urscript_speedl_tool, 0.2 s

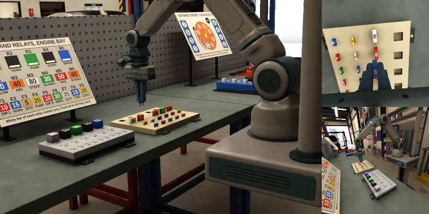R -84 290 1461, 1 100 0, -79 1 61, 8. Base. Camera 1247, -1 22 98, 100 4 0

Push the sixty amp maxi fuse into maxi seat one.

speedl(in_tool([0.233, -0.020, -0.018, 0.00, 0.00, 0.00]), a=5)
rq_move(244)
set_base([0.000, 0.000, 0.00])
